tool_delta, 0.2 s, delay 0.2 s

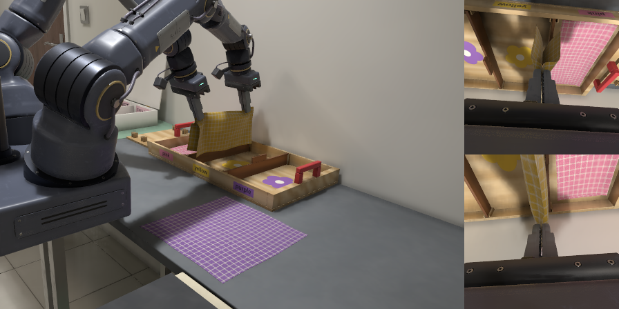R 60 247 1222, 21 96 20, -70 0 71, 2. L -79 247 1083, 28 92 28, -70 0 71, 2. Base. Camera 1192, 2 31 95, 100 -6 0

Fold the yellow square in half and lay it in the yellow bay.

R514482550499500499498 L520481548500499499501 B500500500
